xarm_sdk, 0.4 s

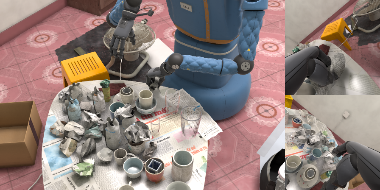R 574 -163 299, 0 0 -100, 100 0 0, 96, tips 17 -13 122, 29 106 123, 6 107 125, -18 107 121. L 482 -62 62, 0 0 -100, -13 99 0, 0, tips 17 -37 122, 24 -51 124, 6 -51 123, -13 -49 122. Camera 1549 602 1160, -60 -42 -68, -55 83 -3
right.set_servo_cartesian([574.1, -162.6, 298.8, -179.8, -0.2, 90.1])
right.set_gripper_position(850)
right.move_thumb(16.9, -12.6, 122.0)
right.move_index(29.1, 106.0, 123.5)
right.move_middle(5.6, 106.9, 124.6)
right.move_ring(-18.0, 106.8, 121.1)
left.set_servo_cartesian([482.2, -62.3, 62.1, -179.8, 0.2, -172.4])
left.set_gripper_position(0)
left.move_thumb(17.3, -37.2, 122.4)
left.move_index(23.8, -51.1, 124.2)
left.move_middle(5.6, -51.0, 123.3)
left.move_ring(-12.7, -48.8, 121.5)

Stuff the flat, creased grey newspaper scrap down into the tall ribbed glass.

left.set_servo_cartesian([494.4, -41.9, 152.5, -179.7, 0.2, -156.1])
left.move_thumb(18.3, -49.8, 118.5)
left.move_index(22.8, -42.0, 121.2)
left.move_middle(5.6, -49.2, 122.6)
left.move_ring(-12.9, -48.4, 121.2)
